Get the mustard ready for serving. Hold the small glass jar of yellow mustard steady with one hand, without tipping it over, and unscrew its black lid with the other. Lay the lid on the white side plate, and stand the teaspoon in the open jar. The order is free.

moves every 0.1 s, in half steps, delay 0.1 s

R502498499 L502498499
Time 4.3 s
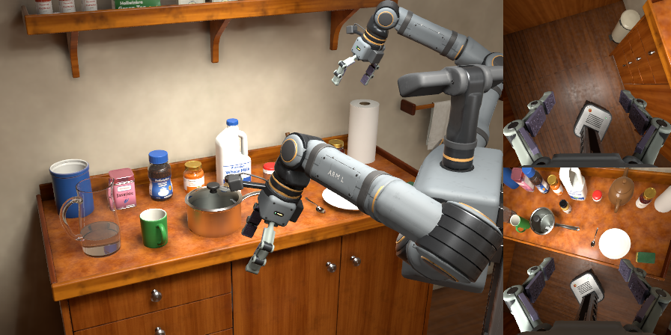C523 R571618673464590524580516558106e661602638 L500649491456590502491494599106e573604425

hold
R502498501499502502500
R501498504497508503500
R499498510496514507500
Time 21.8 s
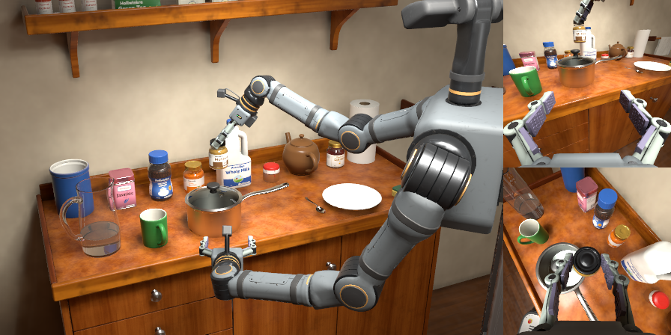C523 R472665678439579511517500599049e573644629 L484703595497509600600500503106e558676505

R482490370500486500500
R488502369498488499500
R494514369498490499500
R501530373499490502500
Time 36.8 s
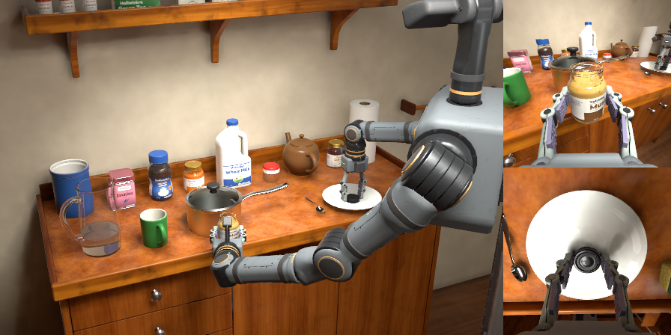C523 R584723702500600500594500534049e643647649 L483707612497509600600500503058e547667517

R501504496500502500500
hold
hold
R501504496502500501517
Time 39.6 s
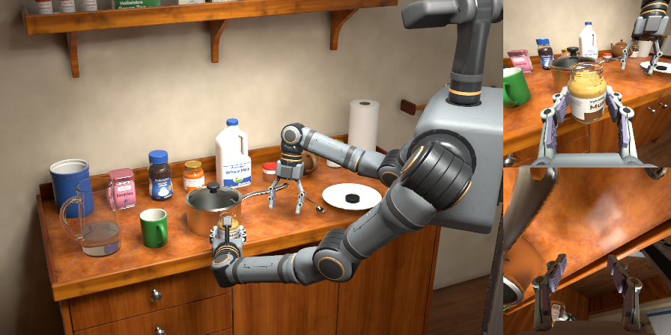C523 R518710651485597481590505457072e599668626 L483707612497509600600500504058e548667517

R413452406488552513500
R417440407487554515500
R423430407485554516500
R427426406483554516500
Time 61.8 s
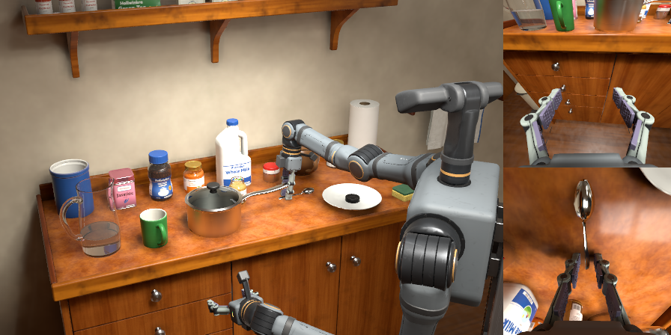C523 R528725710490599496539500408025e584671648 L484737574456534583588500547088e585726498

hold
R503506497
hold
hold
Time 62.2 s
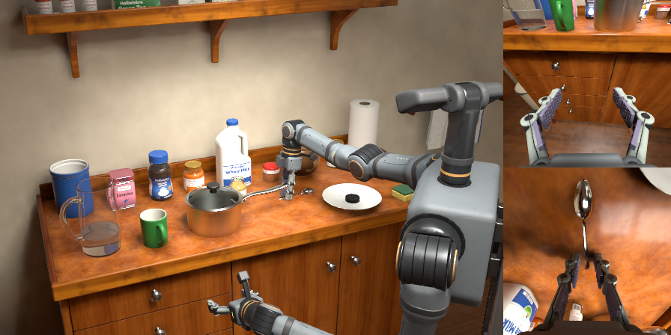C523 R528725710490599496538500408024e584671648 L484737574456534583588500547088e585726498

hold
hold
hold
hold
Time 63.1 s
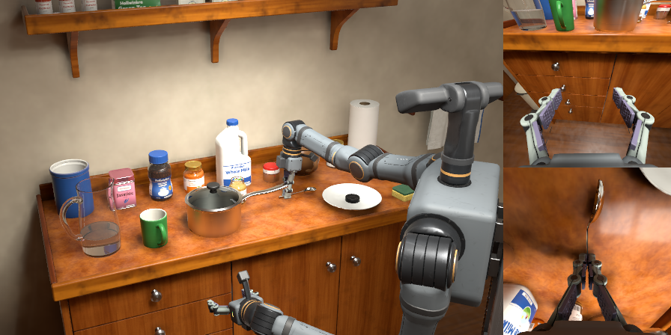C523 R528725710490599496539500408001e584671648 L484737574456535583588500547088e585726498

R497444497499500504500
R484424497500502513500
R470420495499502525500
R451424496497504539500
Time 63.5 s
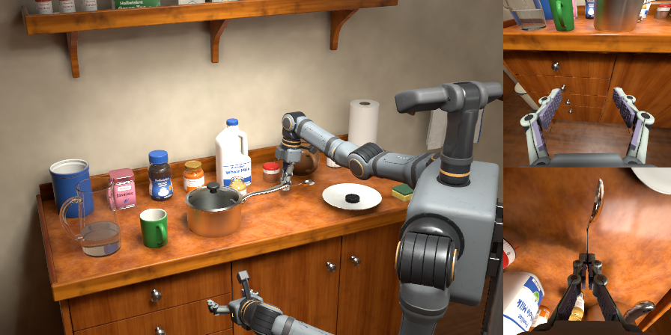C523 R525715710484599496538503407001e585669649 L484737574456534583588500547088e585726498

R438428497494504548500
R429430494493504554500
R428432491494504557500
R429432488496504557500
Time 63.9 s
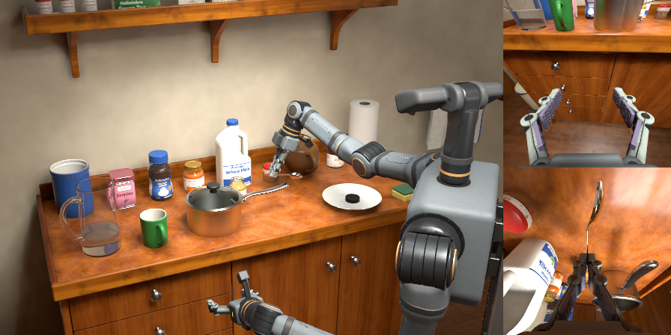C523 R513703710455589493534510406001e588670650 L484737574456535583588500547088e585726498

R429430488496504557500
R434424489496504557500
R436420490496506557500
R441418489496508557500
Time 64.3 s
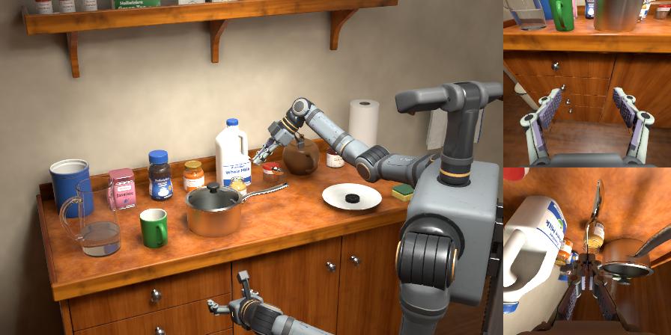C523 R501690708428569493526518405001e591674651 L484737574456535583588500547088e585726498

R441420487494508557500
R442428483492508558500
R441440481488510557500
R444464477483512558500
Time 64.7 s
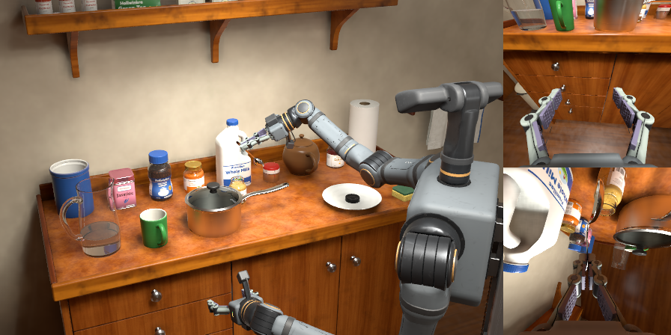C523 R490677706409541495515520403001e594679651 L484737574456535583588500547088e585726498

R448484479478514554500
R461502483479514544500
R472506488483512530500
R488506492
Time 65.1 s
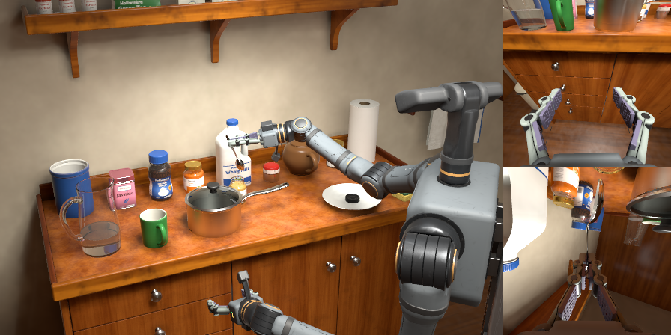C523 R482676703401512500502510400001e595686647 L484737574456535583588500547088e585726498

R495502494496502507500
R501498496
hold
hold
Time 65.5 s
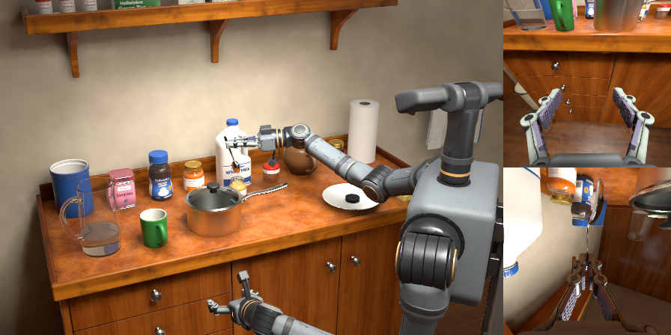C523 R481677703401511500501509400001e595687647 L484737574456535583588500547088e585726498

R504500495
R504506493
R507518492
R509530492
R508538494
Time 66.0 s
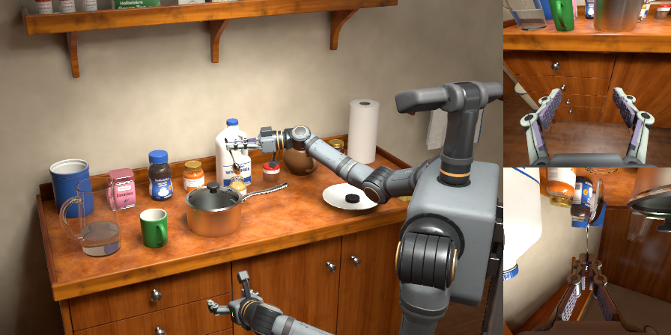C523 R482680702401511500501509400001e596689647 L484737574456535583588500547088e585726498

R506542495
R504544495
R504546495
R506548495
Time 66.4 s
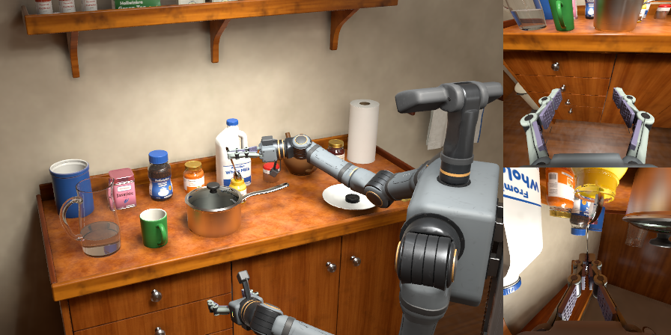C523 R483688702401510500501509400001e597691645 L484737574456535583588500547088e585726498

R507548496
R507546496
R507542496
R507536496
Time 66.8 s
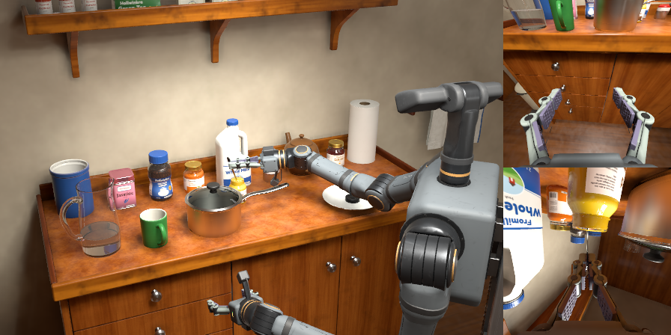C523 R484697702401510500501509400001e598694644 L484737574456535583588500547088e585726498

R507528496
R506516495
R504510495
hold
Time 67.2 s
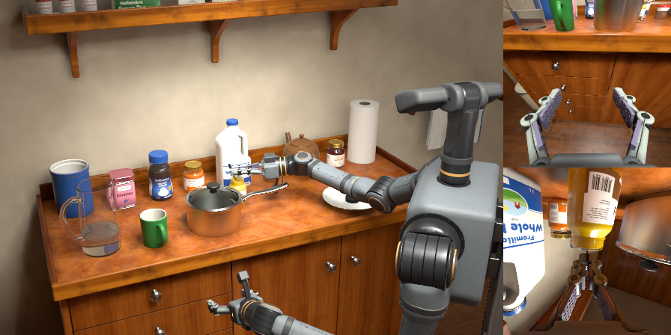C523 R484702702401511500501509400001e598695644 L484737574456535583588500547088e585726498

hold
hold
R502496499500500500540
R502496499500500500540
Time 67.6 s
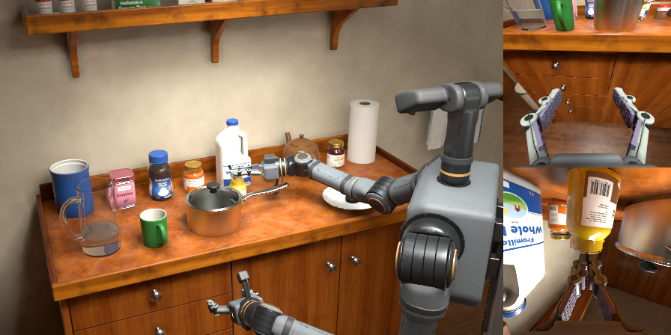C523 R484702702401511500501509400001e598695643 L484737574456535583588500547088e585726498

R503496497500500500540
R501496496500500500540
R501498496500500500536
hold
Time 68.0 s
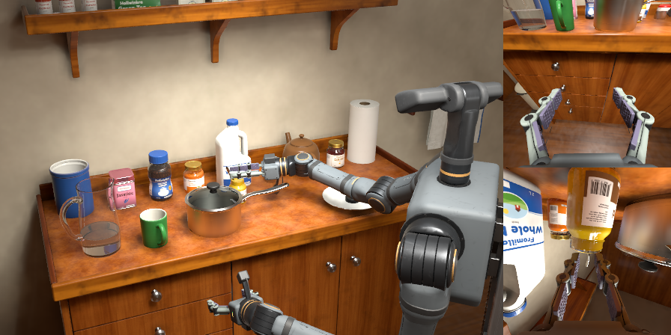C523 R484702702401511500501509400041e598695644 L484737574456535583588500547088e585726498

hold
hold
R503494497
R511492497
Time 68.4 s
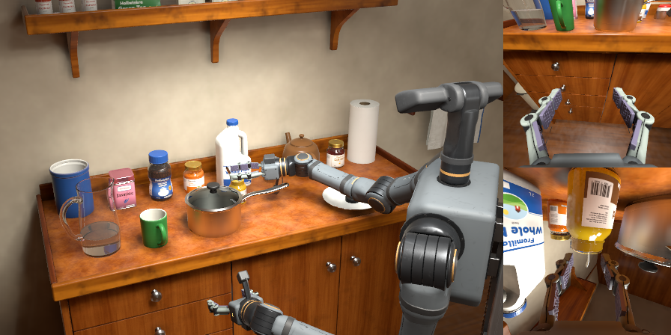C523 R484702702401511500501508400050e598695644 L484737574456535583588500547088e585726498

R526488497
R549480497
R569470499500500500530
R588462498
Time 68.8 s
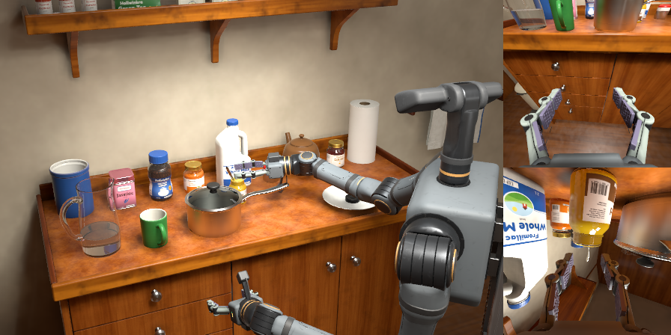C523 R491699702401511500501508400050e607697645 L484737574456535583588500547088e585726498

R597460497
R599458495
R593460496
R574468496
